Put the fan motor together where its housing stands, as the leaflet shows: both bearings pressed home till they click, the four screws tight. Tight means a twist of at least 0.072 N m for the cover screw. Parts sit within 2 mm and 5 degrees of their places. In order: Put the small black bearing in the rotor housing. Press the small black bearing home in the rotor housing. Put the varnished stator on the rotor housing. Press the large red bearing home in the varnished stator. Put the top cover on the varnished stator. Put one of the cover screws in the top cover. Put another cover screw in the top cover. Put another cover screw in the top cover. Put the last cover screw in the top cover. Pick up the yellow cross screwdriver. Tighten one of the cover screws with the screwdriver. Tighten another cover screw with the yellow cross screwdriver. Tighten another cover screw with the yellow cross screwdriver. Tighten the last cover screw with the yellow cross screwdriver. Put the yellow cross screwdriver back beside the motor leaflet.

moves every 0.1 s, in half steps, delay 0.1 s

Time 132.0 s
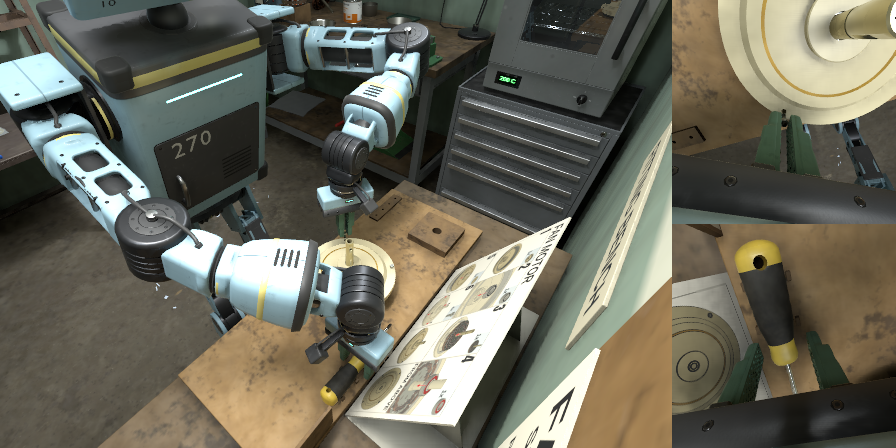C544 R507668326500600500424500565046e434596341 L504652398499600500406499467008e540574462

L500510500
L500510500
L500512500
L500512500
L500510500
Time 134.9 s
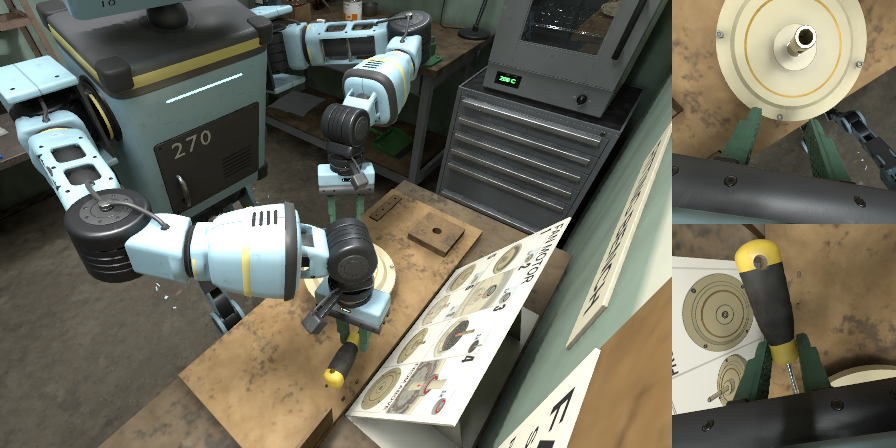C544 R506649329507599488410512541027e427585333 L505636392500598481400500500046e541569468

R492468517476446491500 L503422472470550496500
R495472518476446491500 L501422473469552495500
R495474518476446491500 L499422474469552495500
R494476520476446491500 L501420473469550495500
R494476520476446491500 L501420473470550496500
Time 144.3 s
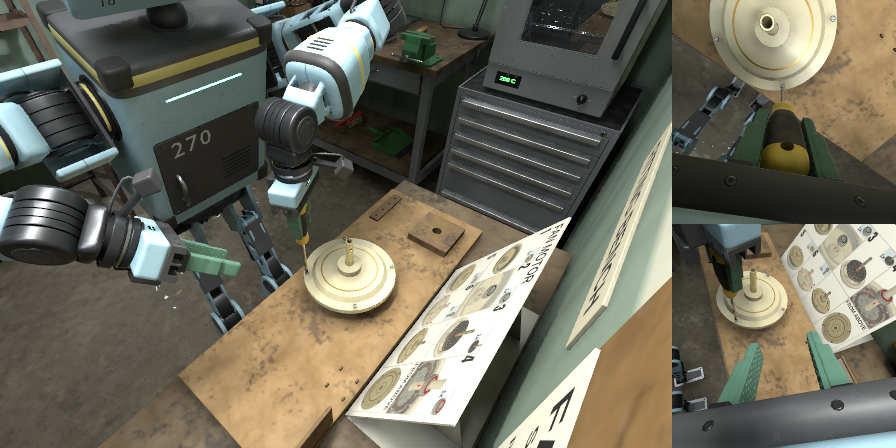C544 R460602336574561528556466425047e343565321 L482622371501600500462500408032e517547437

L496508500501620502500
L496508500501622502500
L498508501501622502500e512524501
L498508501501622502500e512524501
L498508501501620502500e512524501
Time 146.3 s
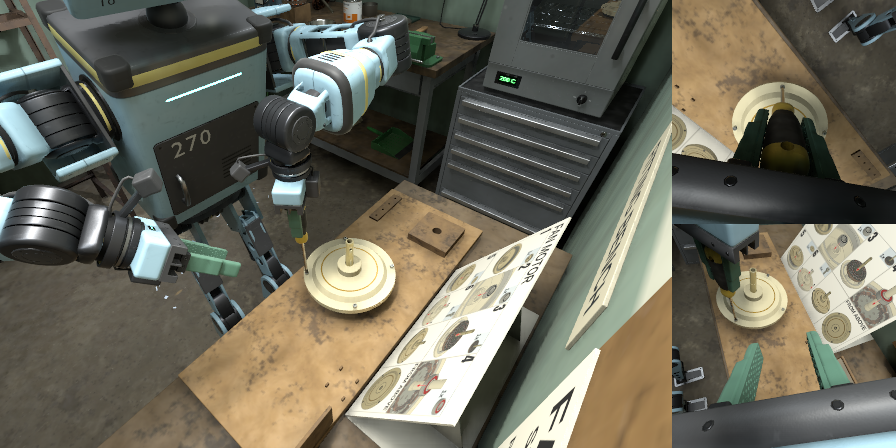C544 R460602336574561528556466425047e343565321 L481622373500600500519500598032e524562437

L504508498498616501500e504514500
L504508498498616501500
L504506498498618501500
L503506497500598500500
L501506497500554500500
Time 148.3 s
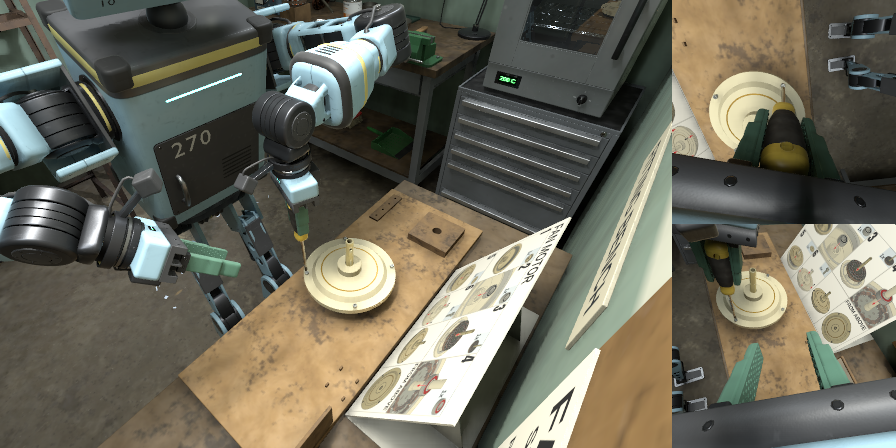C544 R460602336574561528556466425047e343565321 L481620372501600500445501583032e523558437

L501500497500388500500
L501498497500386500500
L502498499498386501500
L504500498498386501500e490474502
L504502498500388500500
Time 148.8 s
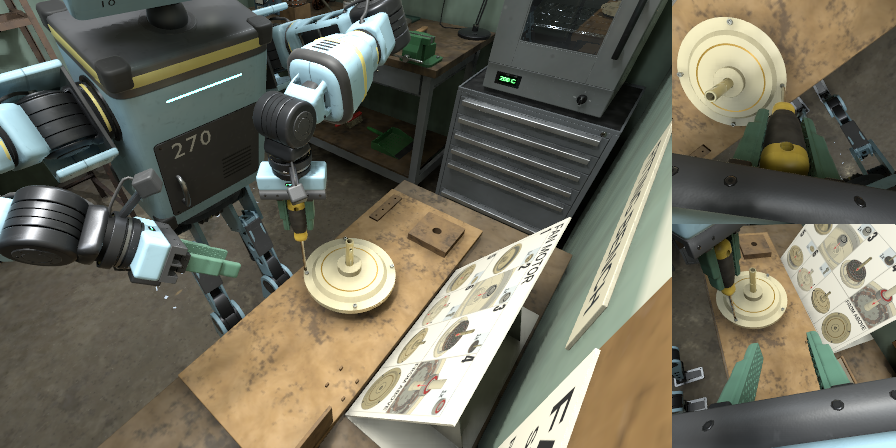C544 R460602336574561528556466425047e343565321 L482620372500600499400500493032e521553437

L502498499500388500500
L502500499500388500500
L503500501500388500500
L503500501500386500500e482470499
L503500501500386500500
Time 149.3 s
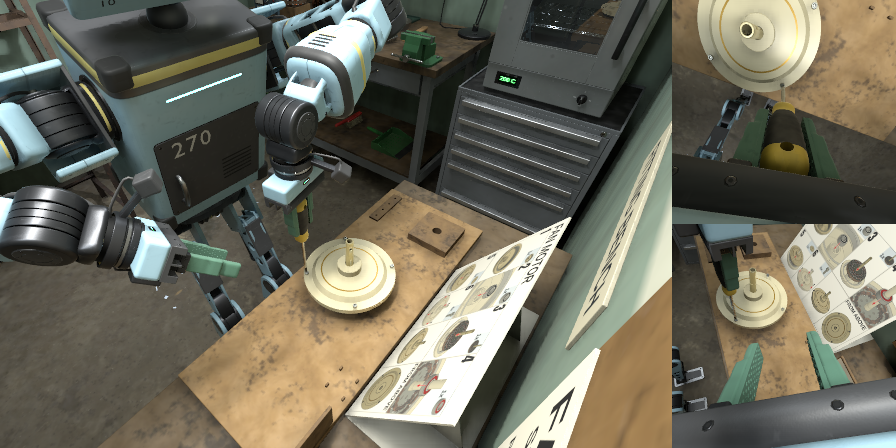C544 R460602336574561528556466425047e343565321 L482620372500600500457500410032e518547437

L503500501500394500500
L501500502500434500500
L501500502500476500500
hold
hold
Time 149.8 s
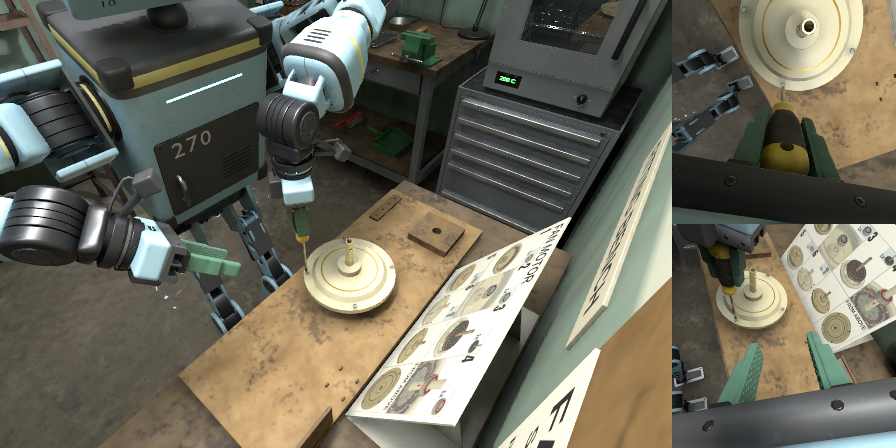C544 R460602336574561528556466425047e343565321 L483620372500600500518500402032e515541438

L498510501
L498520501500508500500
L498518501500548500500
L497510499500590500500
L497510499501612502500
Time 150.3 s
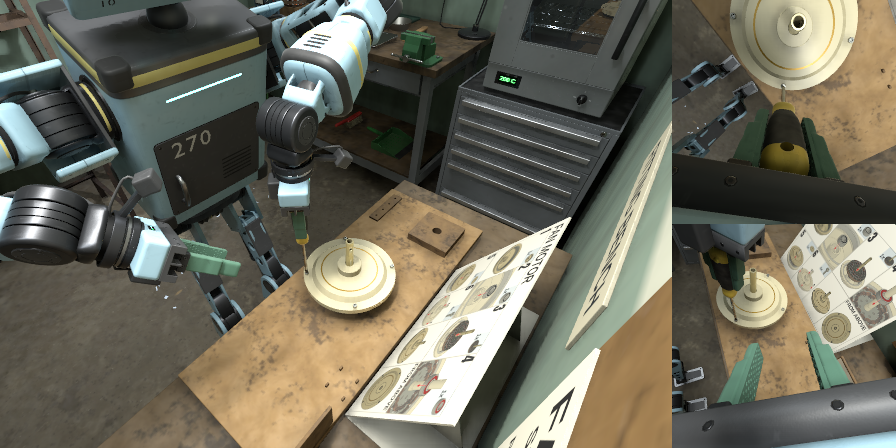C544 R460602336574561528556466425047e343565321 L482622372501600500494500400032e515543437

L500510500501616502500
L500510500501614502500e515528500
L498510501501616502500e513526500
L498510501500616500500e513526500
L498508501501616502500e513528500
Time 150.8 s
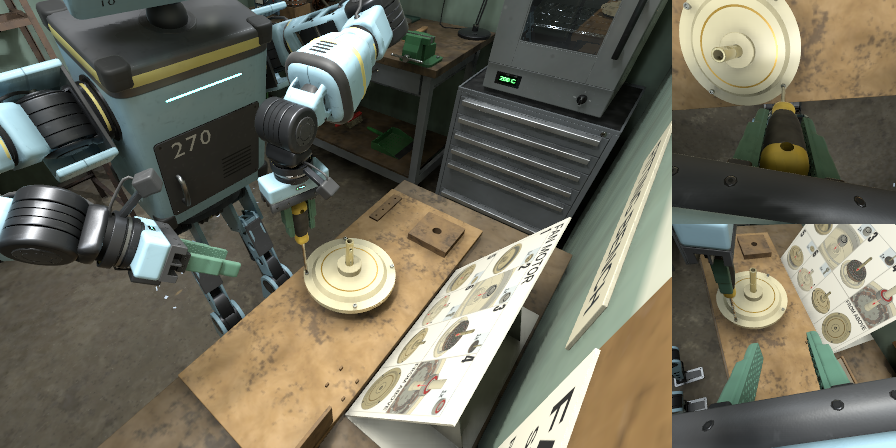C544 R460602336574561528556466425047e343565321 L482622372501600500410501456032e519550437

L500508500501616502500e513528499
L500508500501616502500
L501508502500616500500
L499508503500616500500
L501508502500616500500
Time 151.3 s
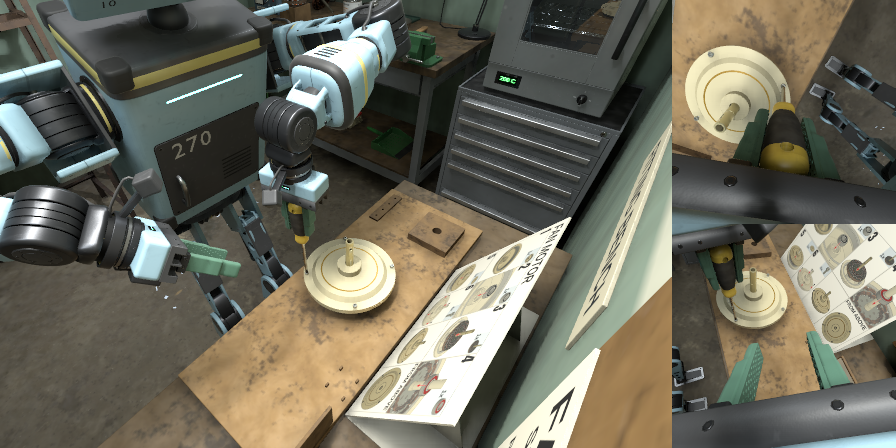C544 R460602336574561528556466425047e343565321 L482622372501600500418501558032e522556437

L500508500500616500500e507520501
L502508499500616500500e504516500
L502508499500616500500e504518500
L502508499500614500500e507520501
L502508499500614500500e507520501
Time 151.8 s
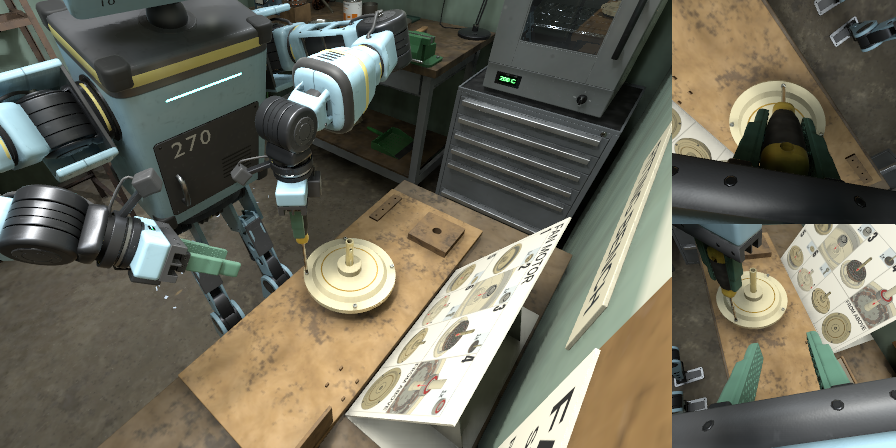C544 R460602336574561528556466425047e343565321 L482622373500600500511500599032e523560437

L502508499500616500500e507518501
L502508499500616500500e505518502
L502508499500616500500e505518502
L502506499498608501500e505514502
L500496500498562501500
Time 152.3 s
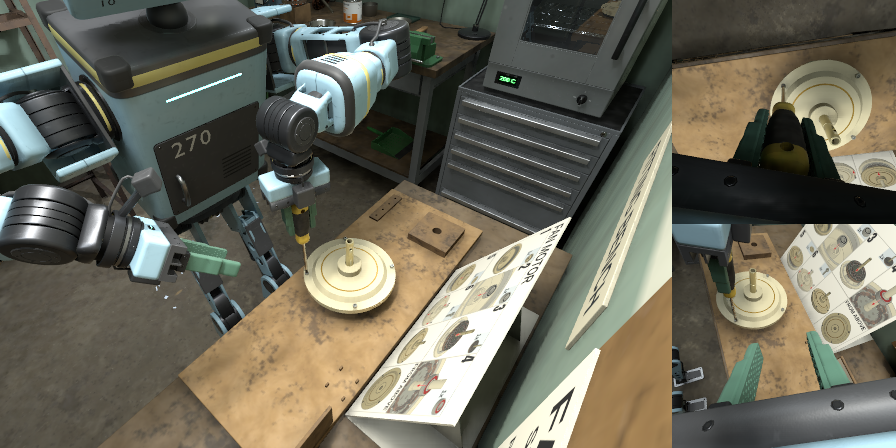C544 R460602336574561527556466425047e343565321 L482622373500600500592500539032e524564437

L500486500498506501500
L499486498500450500500
L500494500500408500500
L498500501500390500500
L498500501498388501500e496482502
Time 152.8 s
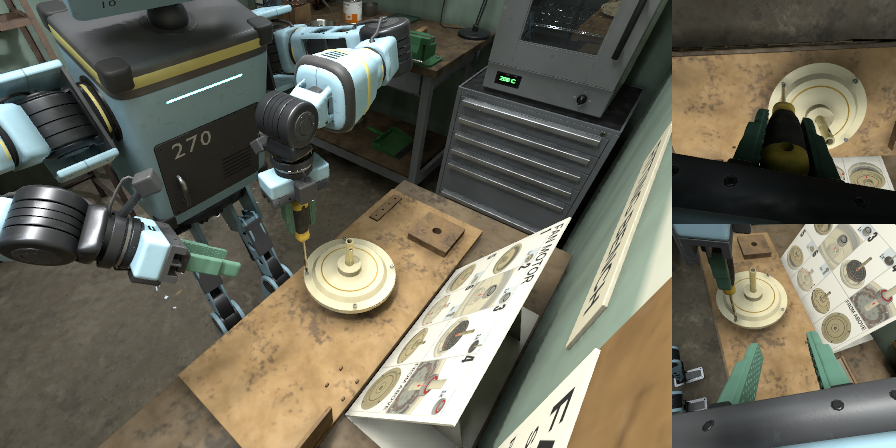C544 R460602336574561528556466425047e343565321 L482620373500600500576500565032e525563437

L499500498498388501500
L499498498500388500500
L499500498501386502500
L499500498498386501500e494480501
L499500498498388501500
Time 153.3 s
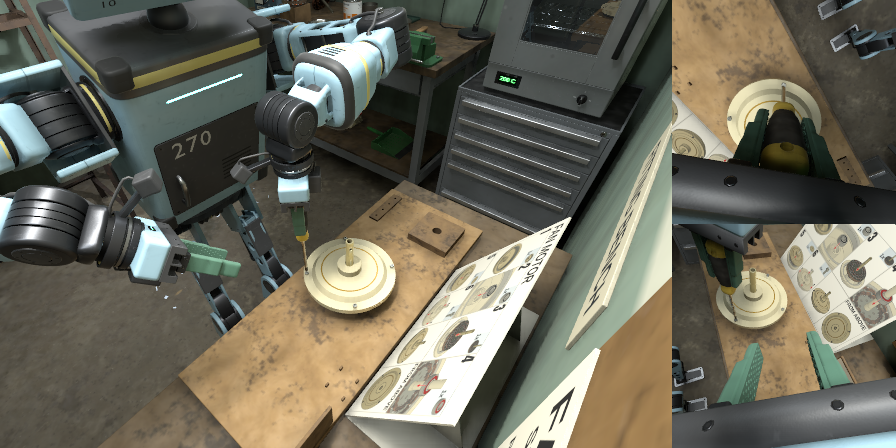C544 R460602336574561528556466425047e343565321 L482620372500600500482500598032e523559437

L498500501500388500500
L500500500500386500500
L501500497500386500500e489474501
L502500499500388500500
L502498499498388501500
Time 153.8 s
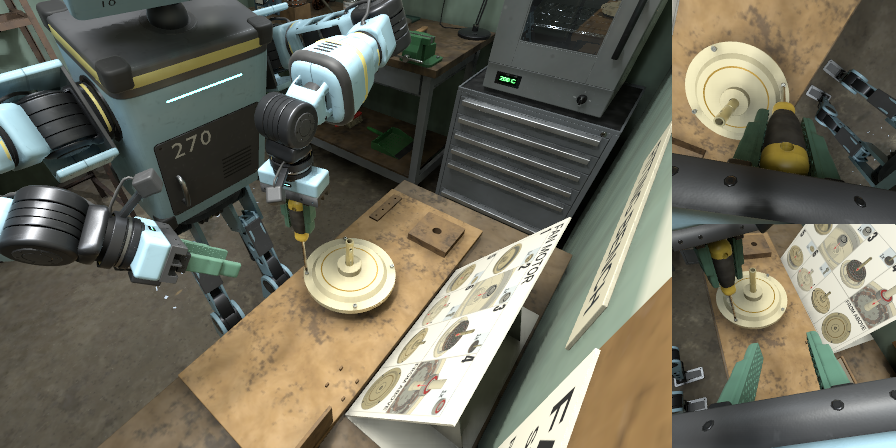C544 R460602336574561528556466425047e343565321 L482620372500600500406500533032e521554437

L500500500498386501500
L502500499500386500500
L500500500500386500500e484472499
L500500500500386500500
L502500499500388500500
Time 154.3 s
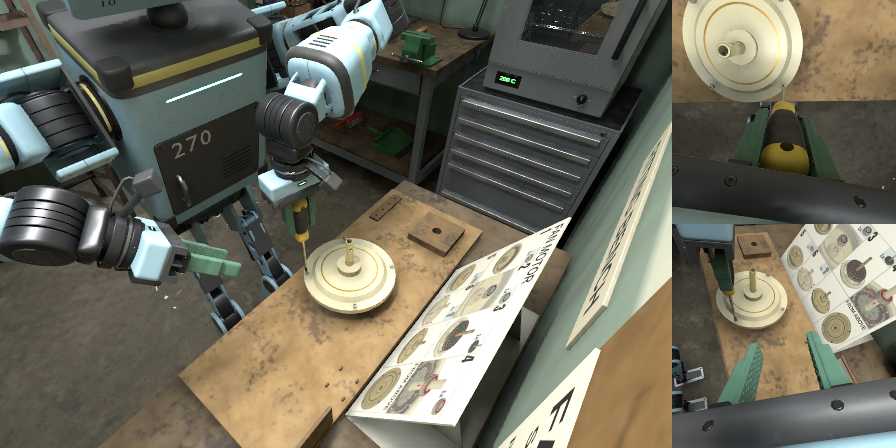C544 R460602336574561528556466425047e343565321 L482620372500600499425500433032e519547438

L503500501500388500500
L501500502500388500500e480470500
L500500500500394500500
L500500500500432500500
hold
